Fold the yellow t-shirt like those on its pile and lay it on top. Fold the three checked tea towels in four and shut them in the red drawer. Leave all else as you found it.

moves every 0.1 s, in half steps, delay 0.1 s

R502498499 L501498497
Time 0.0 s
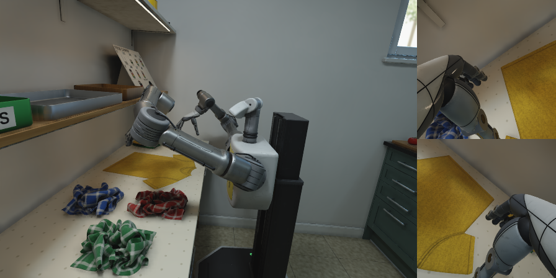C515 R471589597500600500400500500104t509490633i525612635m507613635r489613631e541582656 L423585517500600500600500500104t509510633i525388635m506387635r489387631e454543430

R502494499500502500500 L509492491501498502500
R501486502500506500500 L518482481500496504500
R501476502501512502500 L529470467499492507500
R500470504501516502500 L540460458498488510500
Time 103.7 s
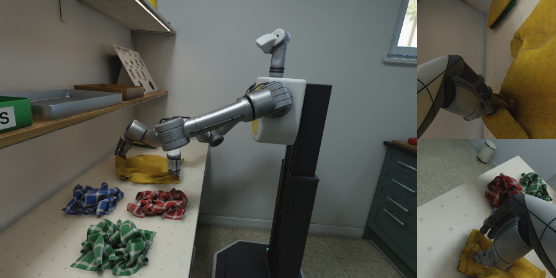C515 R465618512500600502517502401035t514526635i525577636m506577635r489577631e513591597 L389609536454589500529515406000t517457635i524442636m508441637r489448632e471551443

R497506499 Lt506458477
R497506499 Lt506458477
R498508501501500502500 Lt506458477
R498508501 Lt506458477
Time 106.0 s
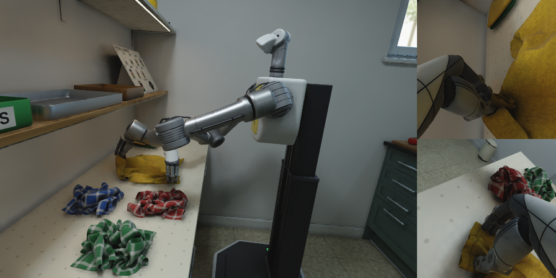C515 R463625511500600502517502401049t513518634i525583635m506583635r489584631e514592596 L390609536454589500529515406000t517457635i524442636m508441637r489448632e471551443

Lt506458477
Ri501501500 Lt506458477
Lt506458477
Lt506458477
Rt501503500i500499500m500499501r500499500 Lt506458477
Rt501506499i500495500m500495500r500495500 Lt506458477
R503504503t502509500i500491500m500492500r500492500 Lt506458477
Rt502511500i500489500m500489500r500490500 Lt506458477
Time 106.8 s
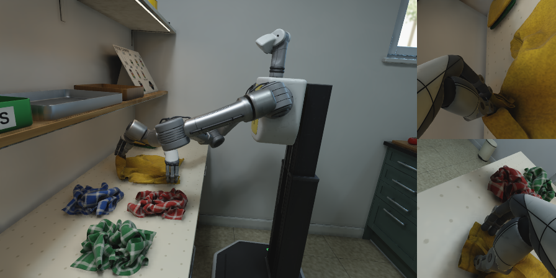C515 R463625511500600502517502401043t514522634i525581635m507582635r489581631e514592596 L390609536454589500529515406000t517457635i524442636m508441637r489448632e471551443

Rt502510500i500488500m500488500r500489500 Lt506458477
Rt502509500i500499500m500488500r500489500 Lt506458477
Rt501512497i499490498m500496499r500495500 Lt506458477
R502504504t503526490i498480494m499493497r500496500 Lt506458477
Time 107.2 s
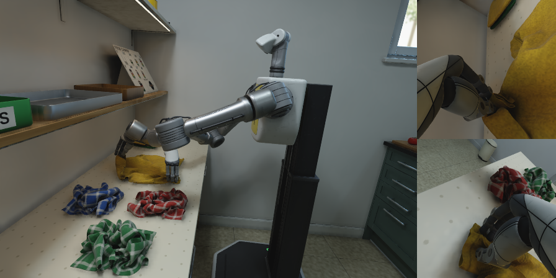C515 R463625511500600502517502401021t516534634i525576636m507568636r489568631e514592596 L390609536454589500529516406000t517457635i524442636m508441637r489448632e471551443

Rt504535483i497472491m499491495 Lt506458477
Rt502526487i498481493r500497500 Lt506458477
Rt501519491 Lt506458477
R503500501t501516492i498486495m500497499r500498500 Lt506458477
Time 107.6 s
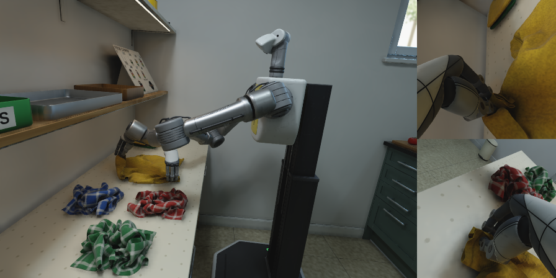C515 R463625512500600503517503401000t519551629i525564633m506561632r489565631e514592596 L389609536454589500529515406000t517457635i524442636m508441637r489448632e471551443

Rt500514494i498487496m500497500r500498500 Lt506458477
Rt500510496i498488497r500497500 Lt506458477
Rt499507498i498490498m500498501 Lt506458477
Rt499503499i499492498r500497500 Lt506458477
Rt499501501i499494499m500500501 Lt506458477
Rt499498501i499496499r500498500 Lt506458477
Rt499496502i499497500m500501501 Lt506458477
Rt499496502i500498500r500499500 Lt506458477
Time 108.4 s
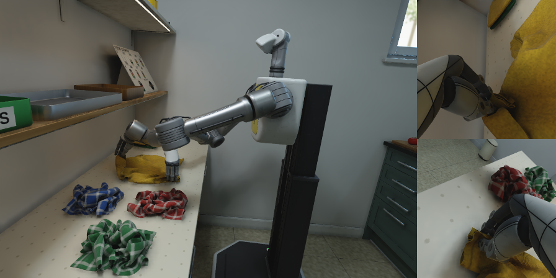C515 R463625511500600503517503402000t518547631i524562635m506561634r489559631e513592596 L390609536454589500529515406000t517457635i524442636m508441637r489448632e471551443

Rt499496502i500499500r500499500 Lt506458477
Rr500499500 Lt506458477
Rr500498500 Lt506458477
Rt499498500 Lt506458477
Rr500499500 Lt506458477
Rr500501500 Lt506458477
Rt500498501m501500501r500503500 Lt506458477
Rt499498501r500505500 Lt506458477
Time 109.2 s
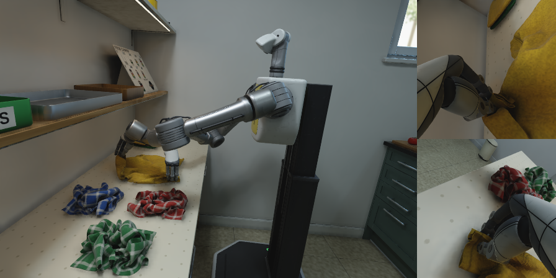C515 R463625511500600503517503402003t517542633i524562635m506561635r489557631e514592596 L390609536454589500529515406000t517457635i524442636m508441637r489448632e471551443

Rt500498501 Lt506458477
Rt500498500m500501500r500503500 Lt506458477
Ri501500500 Lt506458477
Rt500498500 Lt506458477
Ri500499501 Lt506458477
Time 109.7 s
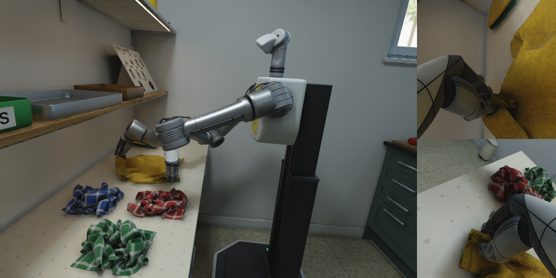C515 R463625511500600503517503402006t517540634i525562635m507561635r489562631e513592596 L390609536454589500529515406000t517457635i524442636m508441637r489448632e471551443

Rm500501501 Lt506458477
R503500503 Lt506458477
R503496503 L501498502t506458477
R505486502 Lt506458477
R508476503t500501500i500500499 L499498503t506458477
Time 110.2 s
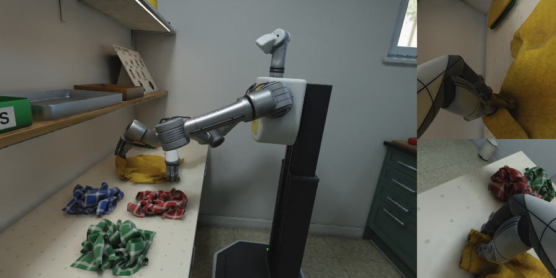C515 R463625512500600503517503401007t517539634i525561636m507562636r489562631e513592596 L389609536454589500529515406000t517457635i524442636m508441637r489448632e471551443

R512472501501500502500 L498500501t506458477
R514472502 L496500502501500502500t506458477
R515476504 L495500502t506458477
R516482506500502496500 L495502502499500503500t506458477
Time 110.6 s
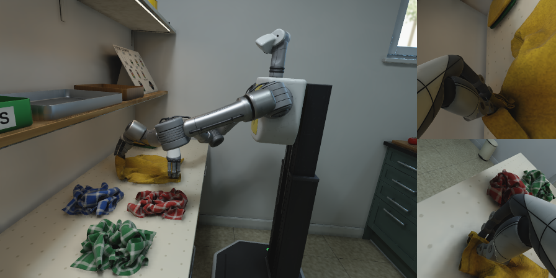C515 R465620512499600503517504401006t517540634i525561635m507562636r489562631e513592598 L388610536453589500529516406000t517457635i524442636m508441637r489448632e471551444

R519488507499504492500 L495504502498502505500t506458477
R520490511498504490500 L493504503498504505500t506458477
R524492513498504490500 L493504503498506505500t506458477
R525492517498506490500 L491504504496506506500t506458477
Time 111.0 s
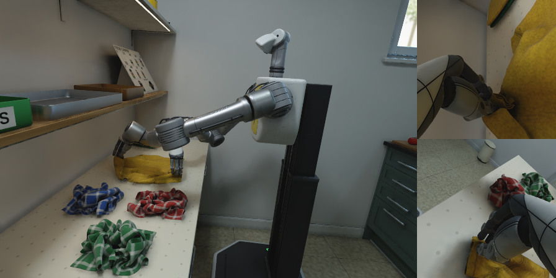C515 R469617514504600502515502401006t517540634i525561635m507562636r489562631e514592599 L386611537451587500528516405000t517457635i524442636m508441637r489448632e471552446

R525494517498506490500 L489506505495506504500t506458477
R525496517499504492500 L491506504497504503500t506458477
R523498516499502494500 L493506503499502503500t506458477
R518498511499502494500 L495504502499502503500t506458477
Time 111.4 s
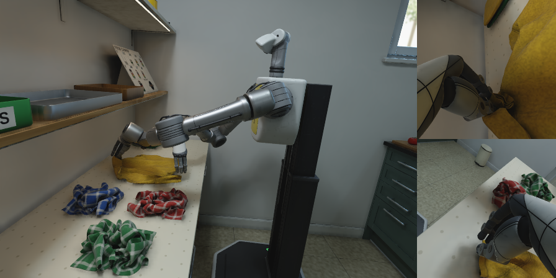C515 R474615517510599500511499401006t517540634i525561635m507562636r489562631e518594603 L383612538448586500523514404000t517457635i524442636m508441637r489448632e470550449

R512498508 L498502501499502503500t506458477
Lt506458477
L502498499t506458477
Lt506458477
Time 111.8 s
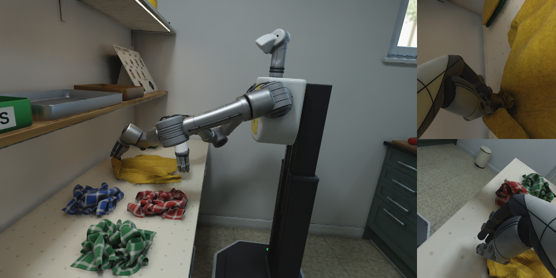C515 R477615519513599500510499401006t517540634i525561635m507562636r489562631e520594605 L382613538447585500522514403000t517457635i524442636m508441637r489448632e470551450

Lt506458477
Lt506458477
Lt506458477
Lt506458477
Lt506458477
Rt499497500i500503500m500503499r500503500 Lt506458477
R497498497t499493500i500507500m500506499r500506500 Lt506458477
R490498493501498502500t498490500i500510500m500509500r500509500 Lt506458477
R485498491502498504500t498489500i500511500m500510500r500511500 Lt506458477
